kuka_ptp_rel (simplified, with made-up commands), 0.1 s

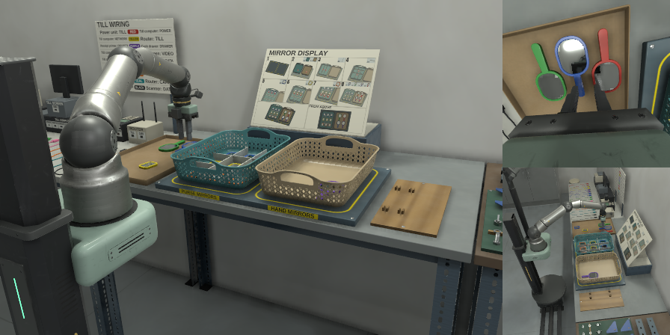R joints -32 66 -28 48 26 71 17, 698 258 47, 0 0 -100, -10 -100 0, 30. Torso joints 517. Base. Camera -583 -751 479, 82 47 -33, 48 -88 -4

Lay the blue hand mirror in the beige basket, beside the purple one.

PTP_REL {A1 0.49, A2 2.05, A3 0.53, A4 -2.81, A5 -0.10, A6 0.62, A7 -0.43}
